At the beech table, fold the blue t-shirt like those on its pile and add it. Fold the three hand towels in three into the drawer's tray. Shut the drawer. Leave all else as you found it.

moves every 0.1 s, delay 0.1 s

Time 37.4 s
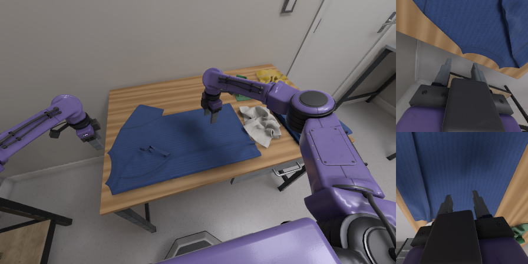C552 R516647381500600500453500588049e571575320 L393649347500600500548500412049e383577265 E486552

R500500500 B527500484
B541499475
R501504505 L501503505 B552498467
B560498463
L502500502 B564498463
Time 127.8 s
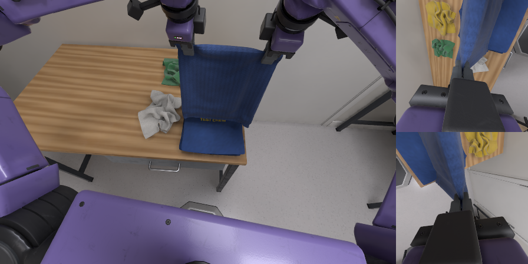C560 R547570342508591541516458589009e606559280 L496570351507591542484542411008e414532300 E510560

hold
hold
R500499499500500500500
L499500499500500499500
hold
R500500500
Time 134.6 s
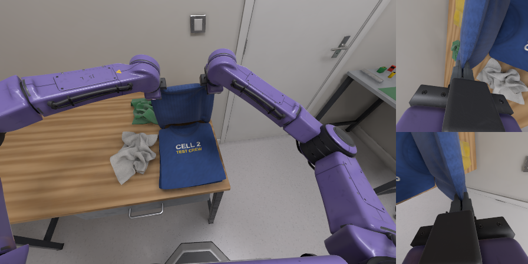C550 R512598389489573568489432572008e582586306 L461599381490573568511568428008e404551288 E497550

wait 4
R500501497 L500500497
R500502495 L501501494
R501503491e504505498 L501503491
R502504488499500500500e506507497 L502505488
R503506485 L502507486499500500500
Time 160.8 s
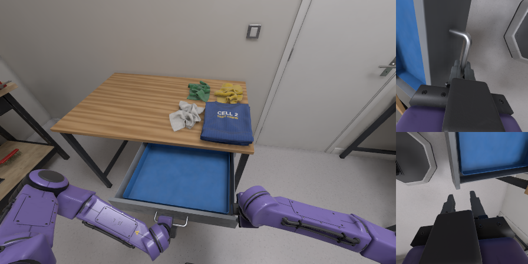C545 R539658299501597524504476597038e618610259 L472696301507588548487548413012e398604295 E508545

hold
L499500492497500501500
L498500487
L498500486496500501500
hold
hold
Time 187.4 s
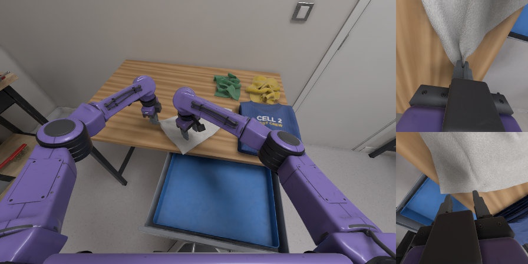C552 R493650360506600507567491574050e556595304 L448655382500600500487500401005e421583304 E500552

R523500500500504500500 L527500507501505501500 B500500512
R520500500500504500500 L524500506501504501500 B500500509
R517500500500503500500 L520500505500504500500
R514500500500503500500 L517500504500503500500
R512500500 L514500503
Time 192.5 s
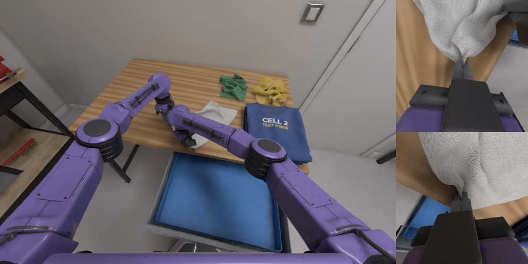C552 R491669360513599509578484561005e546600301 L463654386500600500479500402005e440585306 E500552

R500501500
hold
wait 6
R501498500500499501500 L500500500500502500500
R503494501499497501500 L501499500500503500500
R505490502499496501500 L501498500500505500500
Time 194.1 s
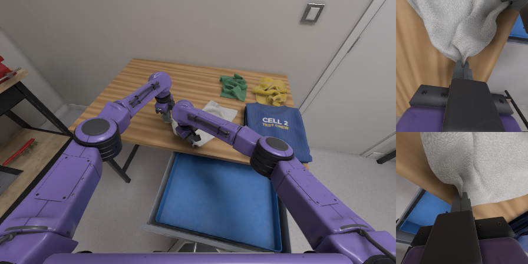C552 R493663361509599508573487567005e551599302 L463653386500600500471500404005e440584306 E500552

R513469503496489503500e517492505 L506485498500511500500
R514466502496489503500e519492504 L507482498500512500500
R515463502496487504500 L508478497500512500500
R516461501496487504500 L509476497500512500500
R517459501496487503500 L509473496500510500500
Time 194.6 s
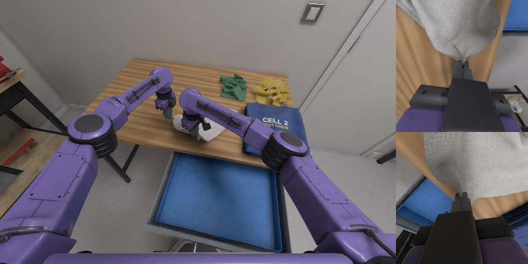C552 R498651362504600504564494577005e559595304 L466647385500600500458500409005e438581307 E500552

R518458499497487502500e519485503 L510471496500507499500
R520455499499488501500e519485503 L511467493501501499500
R521453498500488500500e521482502 L512462491502496499500
R523451497502488499500e522481502 L514456487503492499500
R524449496502488498500e522477501 L515450484503490499500
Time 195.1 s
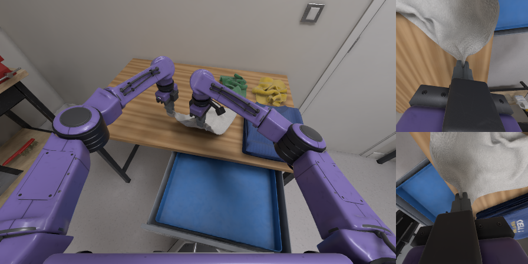C552 R506634362500600502550498587005e567589305 L470635383501600501452501413005e434574306 E500552

R525447496502488498500e523476499 L516446481503489498500
R525446496502488498500e521472499 L516443480502488498500
R523447496503488498500e518473499 L514443479502488498500
R520447496503489498500 L513443478502488499500
R517449497503489499500 L510446478502489499500e489470489
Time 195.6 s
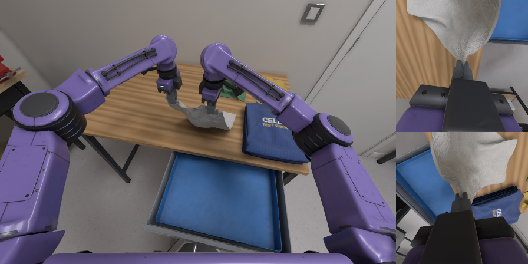C552 R514615361501600505536495593005e576579305 L475616377502600506463506407005e427562304 E500552

R514450497503490499500 L508448478503489499500e490472490
R511452495503490499500 L506451478503490499500
R509453494503491499500 L505452478503491499500
R507454491504492499500 L505453477503492499500
R506455489504492499500 L504454476503492499500
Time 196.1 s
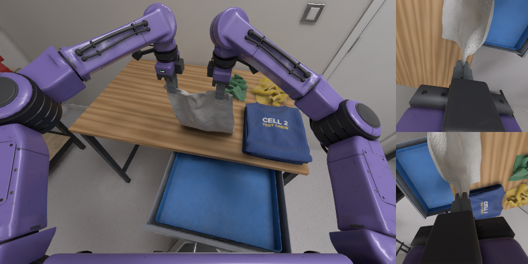C552 R521595359502599510522490597005e581568304 L479595368502599510477510403005e422550300 E500552

R505456486504492499500 L503456475503492499500e493474485
R504457485504492499500e509466489 L502457475503492500500e493476484
R503460484503493499500 L501460475503492500500e493478484
R502463485503493500500 L500463477503493500500
R501467485503494500500 L500467478503493500500
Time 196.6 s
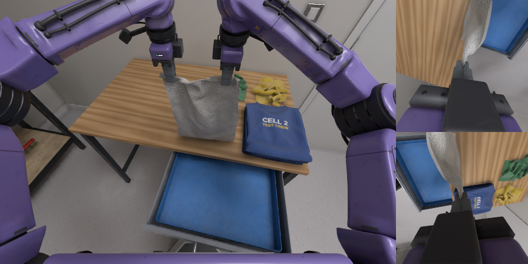C552 R523575354502599516511484598005e584555300 L480575358501599516489516402005e419540294 E500552

R500470486503494500500 L499470480503494500500
R499474488502495499500e502477489 L499474482502495499500
R499478489502495499500 L498477484502496499500
R498481491502496500500 L498481486501496499500
R498485492502496500500 L498485489501497500500
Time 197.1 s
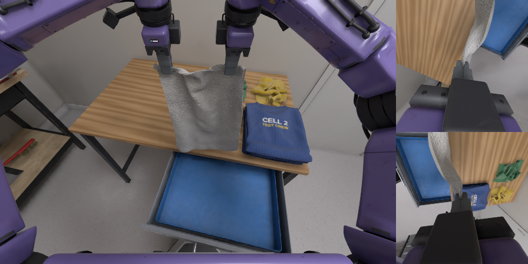C552 R523563349501598519503481598005e585546296 L480563350501598519497519402005e417532288 E500552

R499490495 L499490493501498500500
L500495496
hold
L500500500500499500500
hold
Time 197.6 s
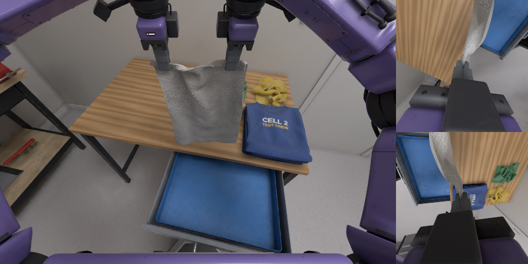C552 R523560347500598521500479598005e585544295 L480559347500598521499521402005e416530285 E500552

hold
hold
hold
hold
hold
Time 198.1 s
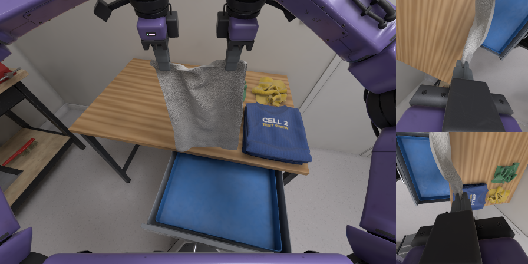C552 R523560347500598521500479598005e585544294 L480559347500598520500520402005e417530285 E500552

hold
hold
hold
hold
hold
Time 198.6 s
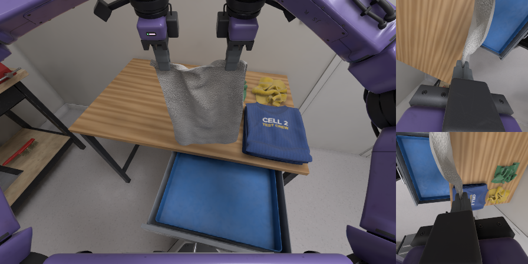C552 R523560347500598521500479598005e586544294 L480559347500598520500520402005e417530285 E500552

hold
hold
hold
hold
hold
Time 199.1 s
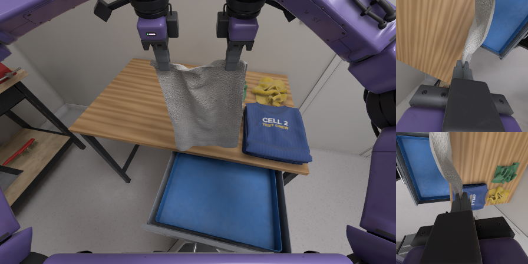C552 R523560347500598521500479598005e586544294 L480559347500598520500520402005e417530285 E500552

hold
hold
hold
hold
hold
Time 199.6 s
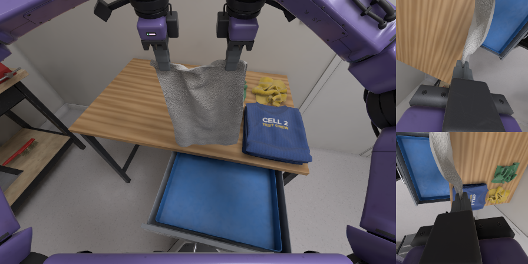C552 R523560347500598521500479598005e586544294 L480559347500598520500520402005e417530285 E500552

hold
hold
hold
hold
hold
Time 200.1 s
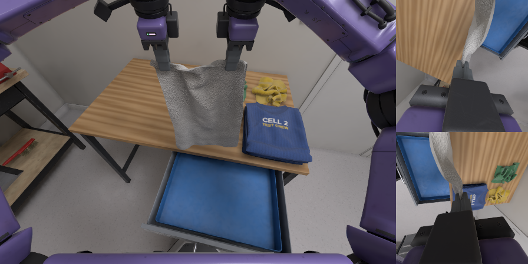C552 R523560347500598521500479598005e586544294 L480559347500598520500520402005e417530285 E500552

hold
hold
hold
hold
hold
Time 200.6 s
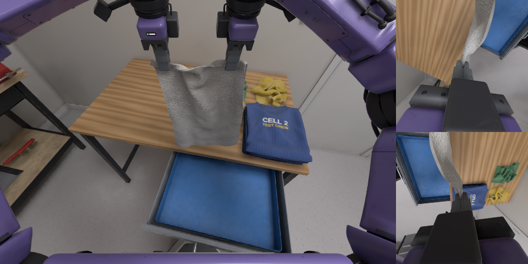C552 R523560347500598521500479598005e586544294 L480559347500598520500520402005e417530285 E500552

hold
hold
hold
hold
hold
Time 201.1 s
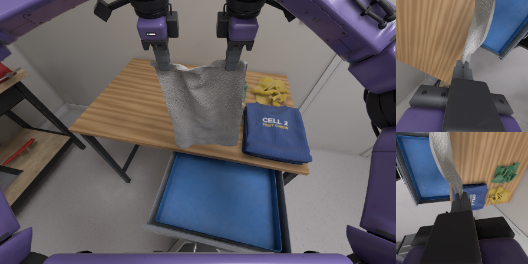C552 R523560347500598521500479598005e586544294 L480559347500598520500520402005e417530285 E500552

hold
hold
hold
hold
hold
hold
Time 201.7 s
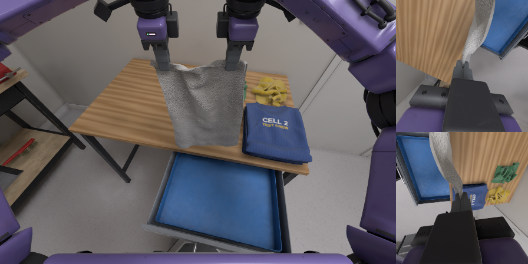C552 R523560347500598521500479598005e586544294 L480559347500598520500520402005e417530285 E500552

hold
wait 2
R501500499 L500499499
R501500498 L499498498
R502500497 L499496497
R502500496 L498495496
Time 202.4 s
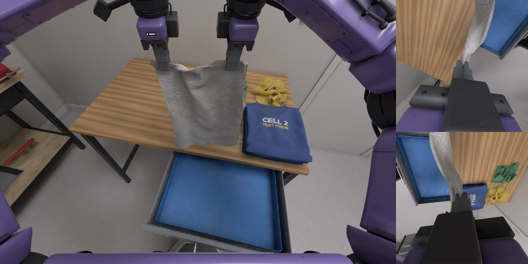C552 R523560346500598521500479598005e586544294 L480559346500598520500520402005e417529285 E500552

R502501496 L498494496
R502501496 L497494496
R502502496 L497494496
R502501496 L497495496
R502501497 L498496497
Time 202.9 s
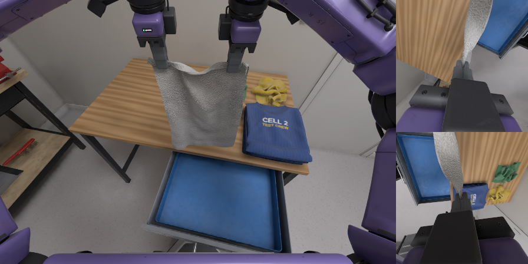C552 R524560345500598521500479598005e587544294 L479557345500598521500521402005e416528284 E500552

R502500497 L499497497
hold
L500498499
hold
hold
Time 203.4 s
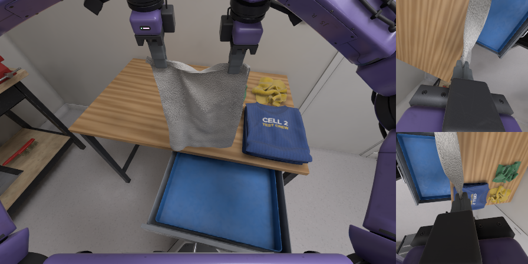C552 R524560344500598521500479598005e588544293 L478556344500598520500520402005e415528283 E500552

R500500500
hold
hold
hold
hold
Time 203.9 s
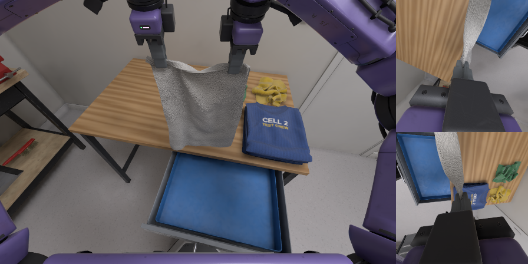C552 R524560344500598521500479598005e589544293 L478556344500598520500520402005e416528283 E500552

hold
hold
hold
hold
hold
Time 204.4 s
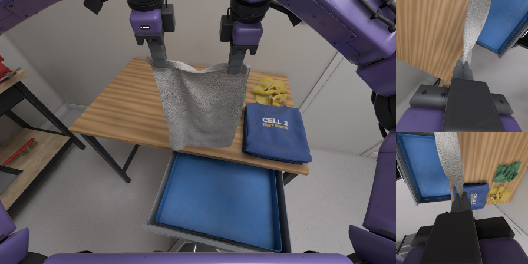C552 R524560344500598521500479598005e589544293 L478556344500598520500520402005e416528283 E500552

hold
hold
B498500505
B495500516
B490500532
R497499498 L497499498 B485499547
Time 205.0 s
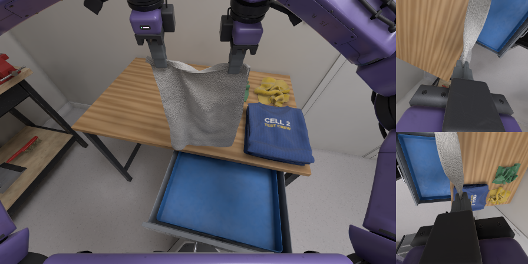C552 R524561344500598521500479598005e589544292 L478556344500598520500520402005e416528284 E500552

L496499497501499499500e497503502 B480499560
L496499497 B477499569
R498499498 B475498575
L500499499 B475498579
R500500500500499500500 B475498578
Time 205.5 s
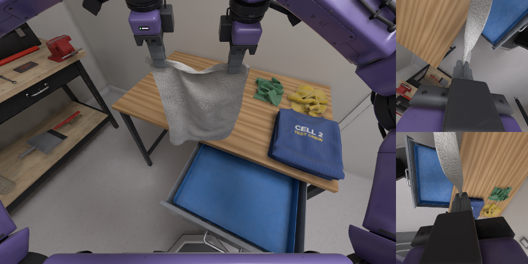C552 R524560344500598521500479598005e591544292 L478556344500598521500521402005e417529287 E500552

B476498573
B477499567
B481499557
R502500499 B485499545
R503500500 B490499531
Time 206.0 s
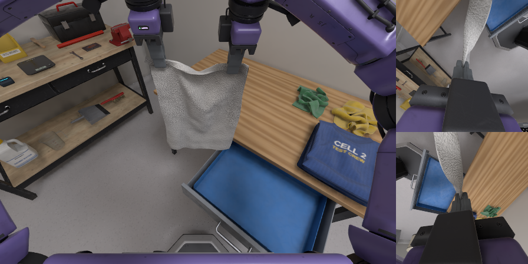C552 R524560344500598521500479598004e588544294 L478556344501598521500521402004e415529284 E500552

L503501502 B495500515
R504500502 B499500507
B500500512
R502501501 B500500525
R498500499 B500500538
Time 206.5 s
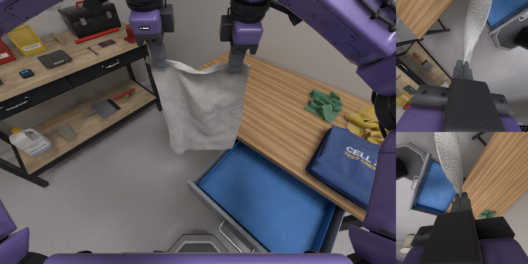C552 R524561344500598521500479598004e588544292 L478556344500598521500521402004e415529284 E500552

R495499498 B500500548
L496500499 B500500557
R498500500 B500500566
B500500573
B500500579
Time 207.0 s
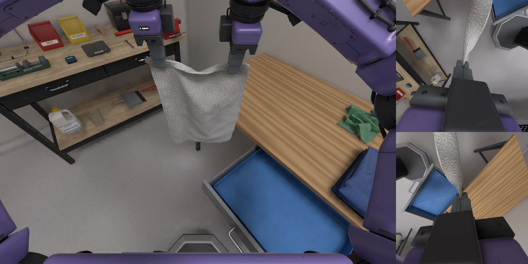C552 R524560344500598521500479598005e588544293 L478556344500598521500521402004e415529283 E500552

B500500582
R498499499 L498499499500499500500 B500500585
B500500585
B500500585
B500500582
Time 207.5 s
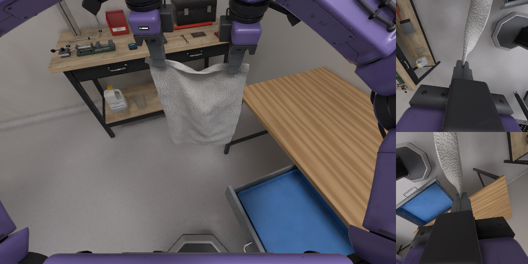C552 R524561344500598521500479598005e591544291 L478556344500598521501521402004e417529286 E500552

B500500577
B500500570
B500500563
B500500555
B500500545
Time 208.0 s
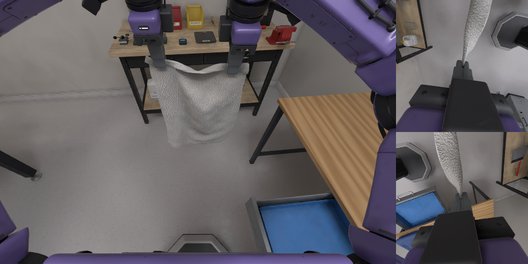C552 R524560344500598521500479598005e590544292 L478556344500598521501521402004e416529285 E500552

R502500500 L502500500 B500500533
B500500521
R503500500 B501500510
R503500499500500500500 L503500500 B506500503
L502500500500500500500 B517499500
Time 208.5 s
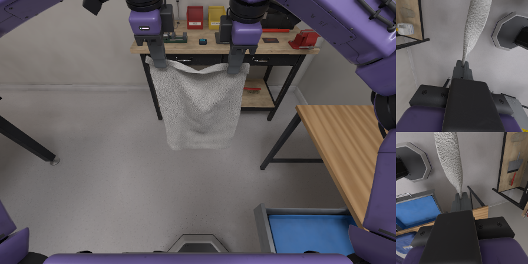C552 R524560344500598521500479598004e589544293 L478556344500598521501521402004e415529284 E500552

B531499500
B544500501
L500503507499500500500 B554500503
L499502506 B562500502
B567500501
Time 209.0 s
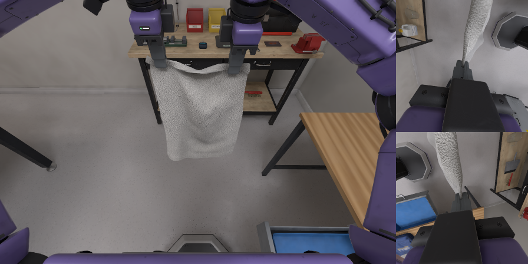C552 R524560344500598521500479598004e588544294 L478556344500598521500521402004e415529284 E500552

B568500502
B566500502
B562500502
B554500501
B544500501
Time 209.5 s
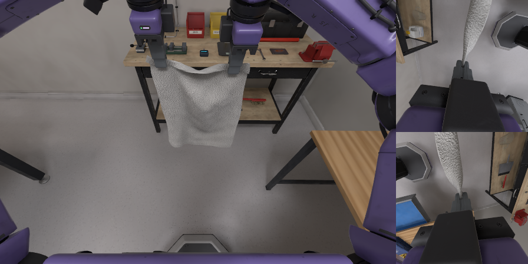C552 R524561344500598521500479598004e588543290 L478556344500598521500521402004e415528280 E500552

B532500501
B518500500
B507500498
B503500493
B505500486
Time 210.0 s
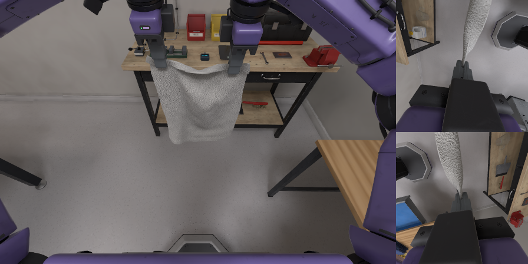C552 R524561344500598521500479598004e588544293 L478556344500598521500521402004e415528283 E500552

B509499477
L502502504 B513499470
B517499465
R502501502 B521499460
R501499499 B524499453
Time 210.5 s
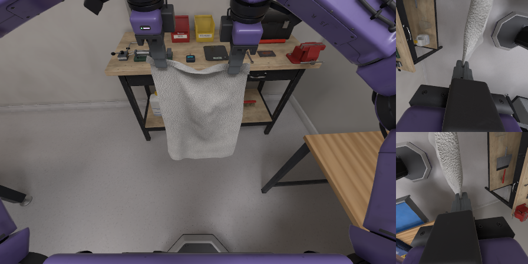C552 R524561344500598521500479598004e587544293 L478556344500598521500521402004e414528281 E500552

R501499499500501500500 B526498446
B529498441
L502500501 B532498436
L503500501500501500500 B534498432
R501500501 B536497426
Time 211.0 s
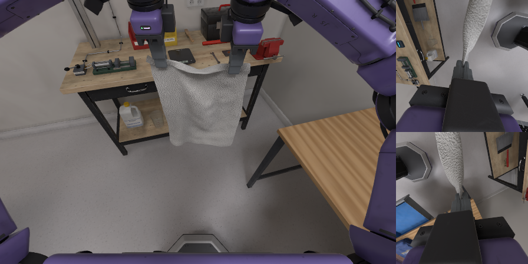C552 R525560344500598521500479598004e587543294 L478556344500598521501521402004e414528280 E500552

B538497421
L502499499500501501500 B540497419
B542497416
B543496413
R501500500 B543496410
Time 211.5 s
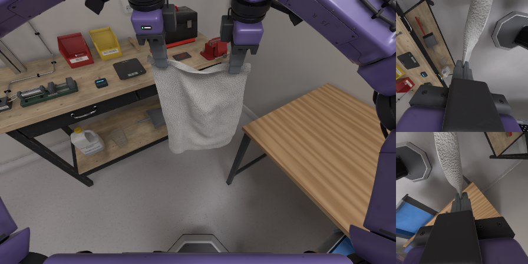C552 R525560344500598521500479598004e589543293 L479556344500598521500521402005e416528284 E500552

L501500500 B543496410
B544496411
B544496410
B544496410
R501500500500501500500 B543496412
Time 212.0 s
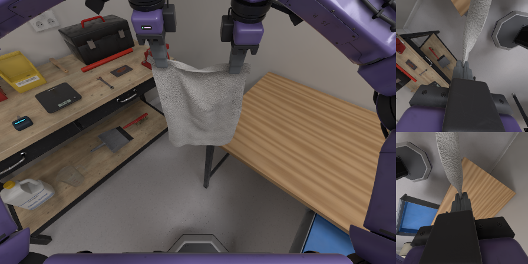C552 R525560344500598521500479598004e587543294 L479556344500598521500521402005e414528279 E500552

B542496414
B541496416
B540496419
B538496424
B535497429
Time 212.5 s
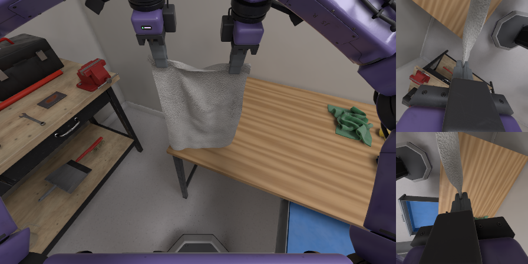C552 R525561344501598521500479598005e587543293 L479556344500598521500521402005e414528279 E500552

B533497434
R499499498 B531497439
B529498444
B525498452
L499500499 B522498457
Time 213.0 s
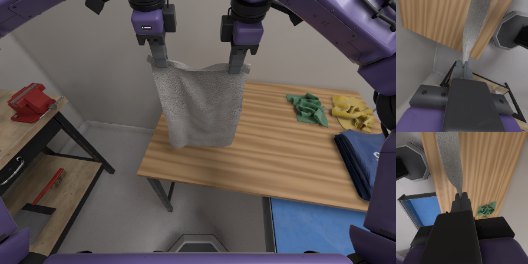C552 R525560344500598521500479598005e589543293 L479556344500598521500521402005e416528284 E500552

B519498462
R499499498 B516499470
L499499498 B512499477
B509499483
R498499499500500500500 L497499498 B506499488
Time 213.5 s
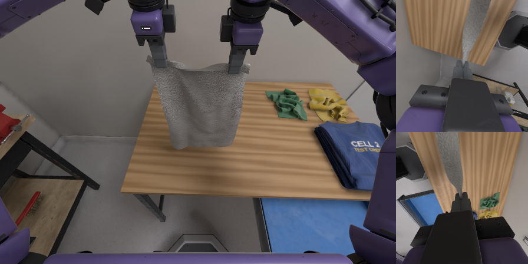C552 R524561344500598521500479598005e588543293 L478556344500598521500521402005e415528282 E500552

B504499494
B510499497
B525499498
B541499502
B551500508
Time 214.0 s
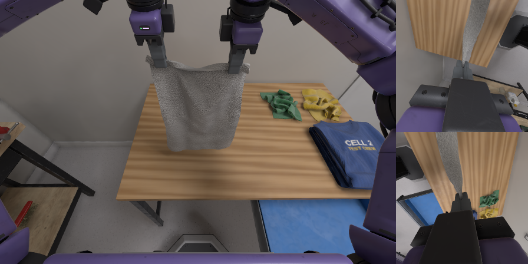C552 R524559344500598522500478598005e588543294 L478555344500598522500522402005e415529284 E500552

B554500510
B550501510
L499498497 B539501509
B522501508
B507501504
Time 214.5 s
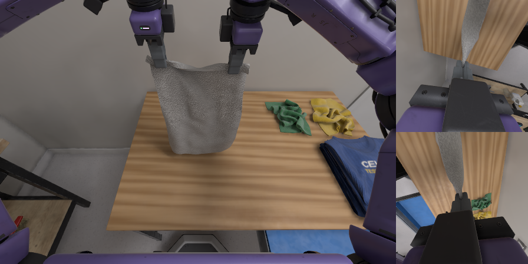C553 R524561344500598520500480598005e589543290 L478557344500598520500520402005e416528280 E500552

B500501496
B499501485
B500501476
B500501469
L503501503 B500501462
